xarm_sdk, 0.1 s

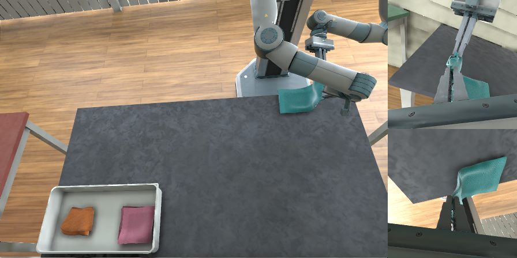R 562 34 115, -47 0 -88, -34 -92 18, 5. L 457 41 117, 93 0 -37, 17 -88 44, 5. Base. Camera 1169 -432 1056, -45 -10 -89, 1 99 -12
right.set_servo_cartesian([562.1, 34.1, 115.3, 168.5, 26.1, -25.3])
right.set_gripper_position(30)
left.set_servo_cartesian([456.9, 41.0, 117.1, 130.2, -55.2, 55.0])
left.set_gripper_position(35)
base.move(0.0, 0.0, 0.0)

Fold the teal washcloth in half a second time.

right.set_servo_cartesian([561.9, 13.1, 124.5, 173.5, 31.2, -12.9])
right.set_gripper_position(15)
left.set_servo_cartesian([454.4, 20.7, 124.4, 143.0, -63.0, 40.0])
left.set_gripper_position(23)
base.move(0.0, -0.1, 0.0)
